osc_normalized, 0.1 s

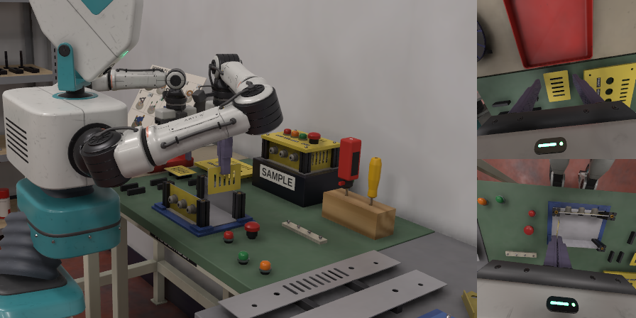R 411 -107 152, 0 0 -100, 4 100 0, 1. L 514 339 54, 0 0 -100, 100 3 0, 84. Base. Camera -399 -1337 598, 55 79 -27, 83 -56 3

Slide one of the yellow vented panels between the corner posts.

[-0.018, -0.012, -0.004, 0.002, 0.007, 0.041, 0.99, 0.000, 0.000, 0.000, 0.000, 0.000, 0.000, -0.31, 0.000, 0.000, 0.000]
